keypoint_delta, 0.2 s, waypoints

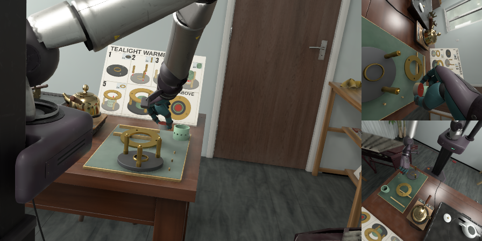R -12 374 1218, 36 86 36, -72 0 70, 20, tips 15 23 124, 15 71 125, 6 45 62, -10 42 56, -22 41 51. Camera 1271, 3 28 96, 99 -11 0

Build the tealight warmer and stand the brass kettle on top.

R492498463472500532487500502t500509498i501490498m500499501r500500500l501499501
